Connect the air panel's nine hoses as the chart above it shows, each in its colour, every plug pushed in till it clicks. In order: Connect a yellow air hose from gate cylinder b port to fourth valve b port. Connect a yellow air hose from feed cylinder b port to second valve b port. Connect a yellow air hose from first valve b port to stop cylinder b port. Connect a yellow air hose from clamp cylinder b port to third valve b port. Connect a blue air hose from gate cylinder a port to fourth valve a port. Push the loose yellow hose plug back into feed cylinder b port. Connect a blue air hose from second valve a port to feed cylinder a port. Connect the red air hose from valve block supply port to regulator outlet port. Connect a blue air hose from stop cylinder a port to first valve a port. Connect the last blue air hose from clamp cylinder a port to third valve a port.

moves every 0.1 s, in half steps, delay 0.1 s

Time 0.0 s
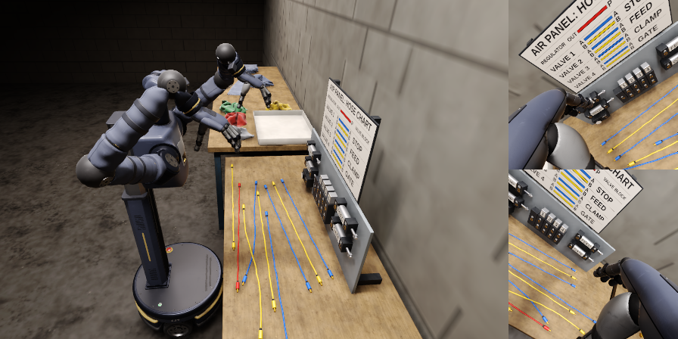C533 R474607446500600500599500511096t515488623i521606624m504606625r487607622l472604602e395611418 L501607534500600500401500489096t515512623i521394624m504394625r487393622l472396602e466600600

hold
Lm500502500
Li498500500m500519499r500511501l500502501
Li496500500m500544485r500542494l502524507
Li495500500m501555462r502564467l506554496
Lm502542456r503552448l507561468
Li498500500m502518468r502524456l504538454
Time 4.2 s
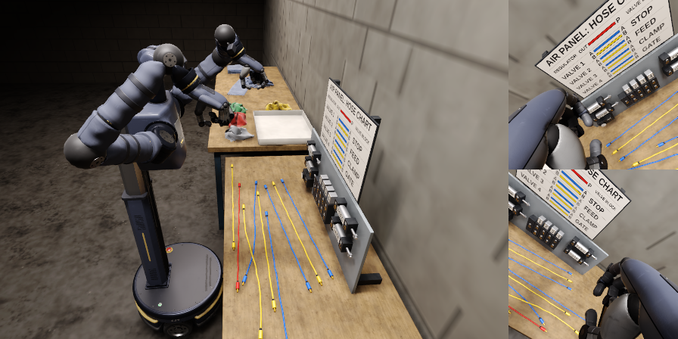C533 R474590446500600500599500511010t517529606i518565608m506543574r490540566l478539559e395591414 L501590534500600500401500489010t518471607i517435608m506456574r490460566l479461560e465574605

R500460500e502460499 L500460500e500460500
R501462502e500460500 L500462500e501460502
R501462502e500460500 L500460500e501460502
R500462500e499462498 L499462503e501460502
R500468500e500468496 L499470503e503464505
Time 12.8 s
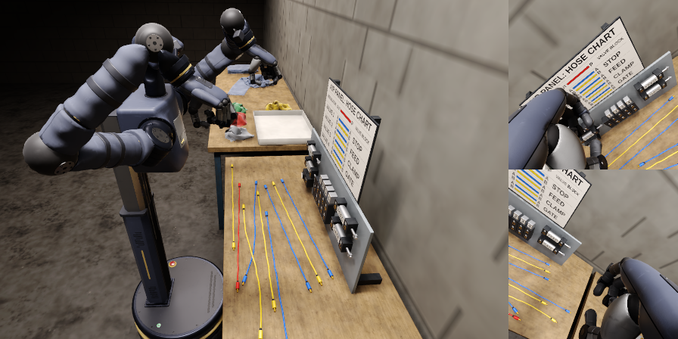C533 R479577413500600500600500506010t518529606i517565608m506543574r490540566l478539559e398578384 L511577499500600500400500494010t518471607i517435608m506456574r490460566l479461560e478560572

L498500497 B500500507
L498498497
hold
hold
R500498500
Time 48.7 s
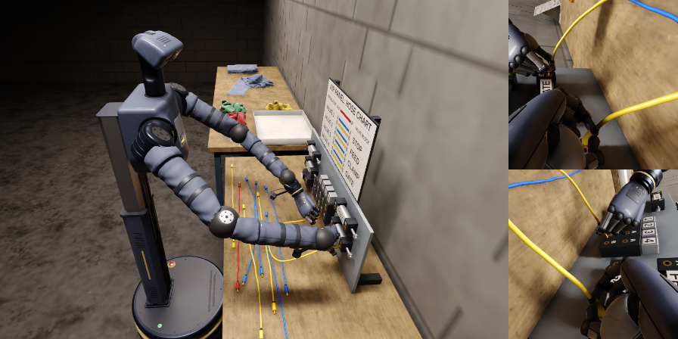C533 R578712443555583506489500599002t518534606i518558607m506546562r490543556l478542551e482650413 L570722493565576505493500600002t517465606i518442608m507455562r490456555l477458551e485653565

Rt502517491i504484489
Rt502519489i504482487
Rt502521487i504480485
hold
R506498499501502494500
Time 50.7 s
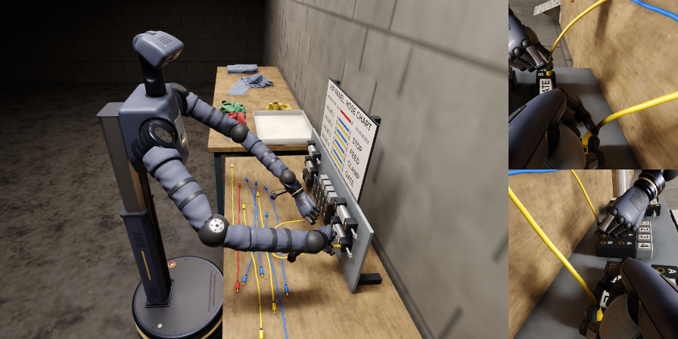C533 R576711443569572507490500599004t520534605i518559608m506545562r490543556l478542551e473654405 L570722493565576505493500600002t517465606i519443608m507455562r490456555l477458551e485653565

Rr500498506l501498505
Rt498500501m500500506r500499504l500499503 Lt503489495i502510494m500500501r500501501l501500500
Rm500500506l501498505
Rt499501500i500498500m500499506r500499505l501499505
R501498502t499505500i500495500l501499504
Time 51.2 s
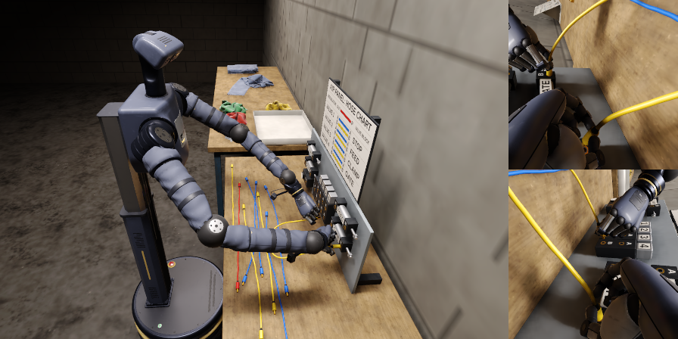C533 R576711443569572507490500599004t518533606i518561608m507544572r490541562l478539557e473654405 L570722493565576505493500600002t518465606i519443607m507455562r490457556l478458551e485653565

R507500500
R507500500t500503500i501495500
Ri501495500
R504498500t501503497i501494497m500500499r500500499l500500499
R511500498t502513491i503486490m500500497r500500497l500500498
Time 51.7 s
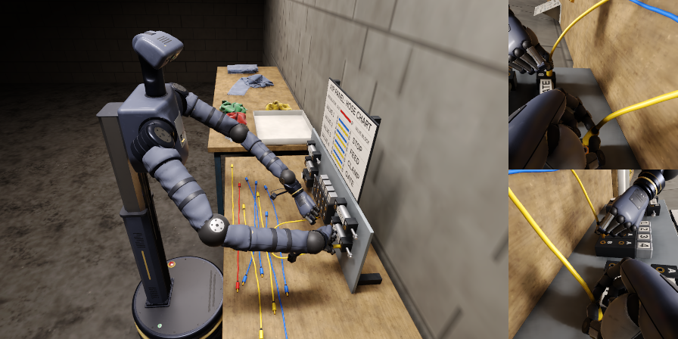C533 R577711443569572507490500599000t518536607i519556609m507543574r490540566l479539560e474654406 L570722493565576505493500600002t518466606i519443607m506455562r490457556l478458551e485653565

R516498499t503522485i505479484l501500497
R521496499t503523485i505479484m500500497r500500497
R520496497i505480486m500500497r500500497l501501497
R518494498t502520488m500500497r500500497
Rm500500497r500500497l500500498
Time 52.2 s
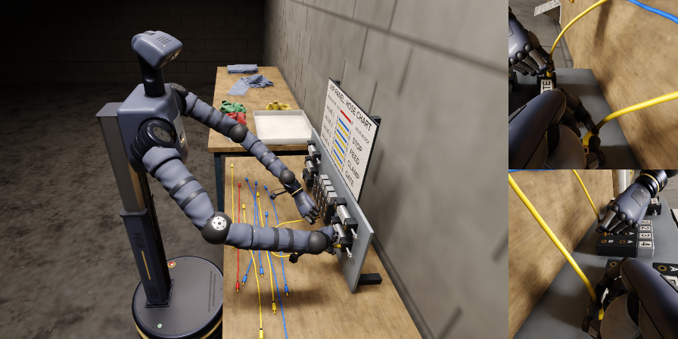C533 R578712443568573507489500599000t519538604i519554606m507543570r490540561l479540556e476654409 L570722493565576505493500600002t518466606i519443607m506455562r490457556l478458551e485653565

Rm500500497r500500497l500500498
Rm500500497l500500498
Rm500500497r500501498l500501498
Rm500500497l500501498
Rm500501498
Rm500501498r499501499l500501499
Rm500501499
Rr499501499
Rr500502499
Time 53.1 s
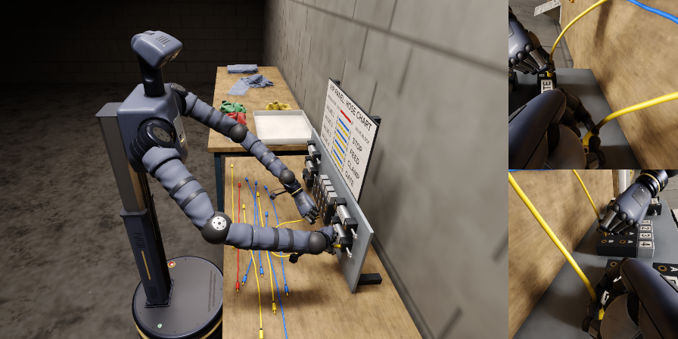C533 R578712443568573507489500599000t519538604i519554606m507545563r490543556l478541551e476654409 L570722493565576505493500600002t518466606i519443607m506455562r490457556l478458551e485653565

hold
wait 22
Lt501489494i502510495
hold
hold
hold
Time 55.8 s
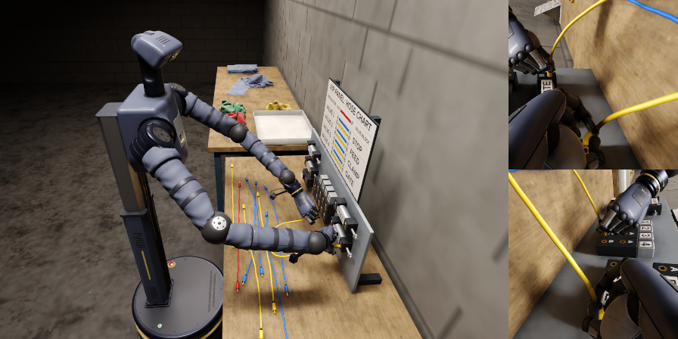C533 R578712443568573507489500599000t519538604i519554606m507545563r490543556l478541551e476654409 L570722493565576505493500600002t517465606i519443608m506455562r490457556l478458551e485653565

hold
hold
hold
hold
hold
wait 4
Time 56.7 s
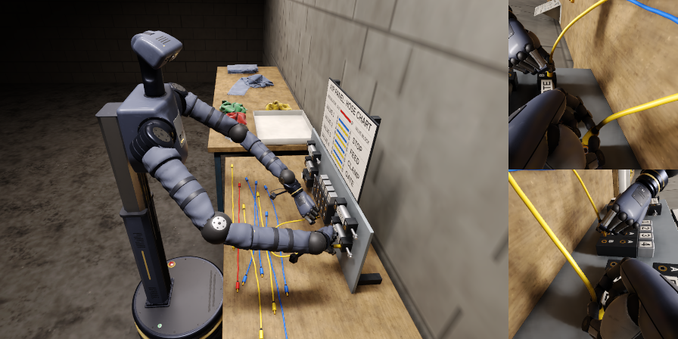C533 R578712443568573507489500599000t519538604i519554606m507545563r490543556l478541551e476654409 L570722493565576505493500600002t517465606i519443608m506455562r490457556l478458551e485653565

hold
hold
hold
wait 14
Lt503489494
hold
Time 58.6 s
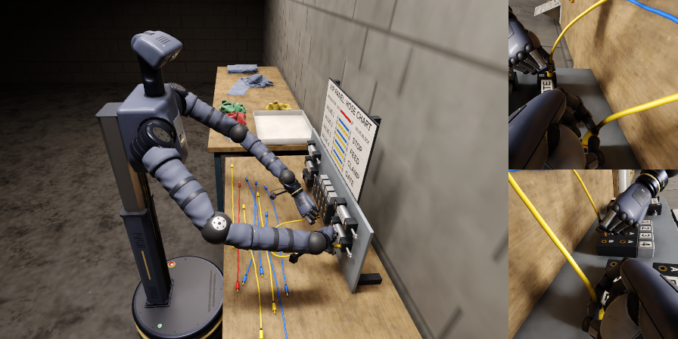C533 R578712443568573507489500599000t519538604i519554606m507545563r490543556l478541551e476654409 L570722493565576505493500600002t517465606i519442608m506455562r490457556l478458551e485653565

hold
L513508501500496500500
L519514504500492500500
L517512501
L513506501
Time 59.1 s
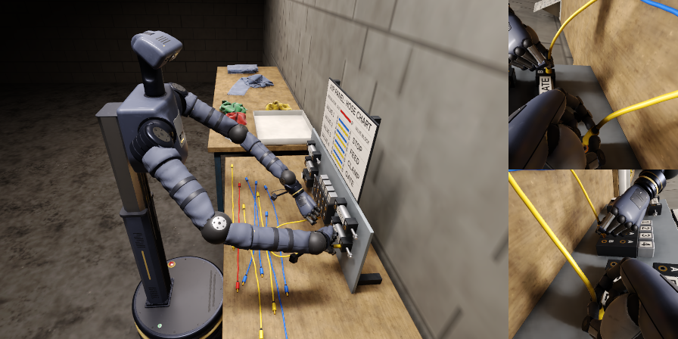C533 R578712443568573507489500599000t519538604i519554606m507545563r490543556l478541551e476654409 L572724494565575507489500599002t518465606i519442608m506455562r490457556l478458551e485654561

L513502501
L510502501
L510502501
L510502501
L512498500499498510500
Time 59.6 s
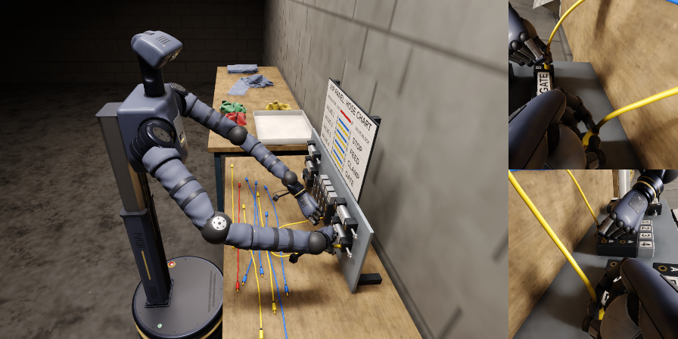C533 R578712443568573507489500599000t519538604i519554606m507545563r490543556l478541551e476654409 L574724494565575507489500599002t518465606i519442608m506455562r490457556l478458551e485653558

L510494501499498517500
L510490501498500520500
L508492502498500520500t502487493i502512493
L506494501499500513500t502484491i502514491
L503498501499500506500t502482490i502517490
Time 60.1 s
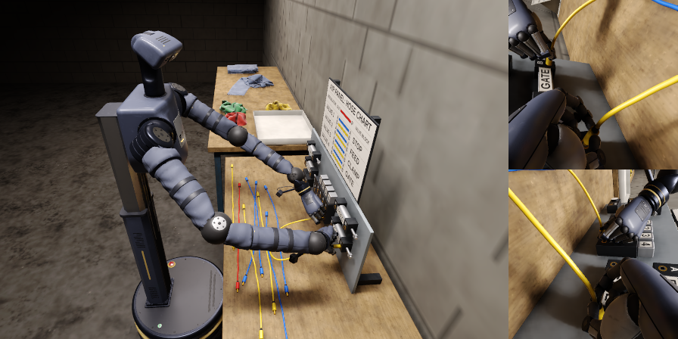C533 R578712443568573507489500599000t519538604i519554606m507545563r490543556l478541551e476654409 L575722494553584507489499599002t519465606i521442608m506455562r490457556l478458551e485649549

Lt502480488i501518487
Lt503478486i503520485
Lt504477485i504521484
L504500502
L498500501
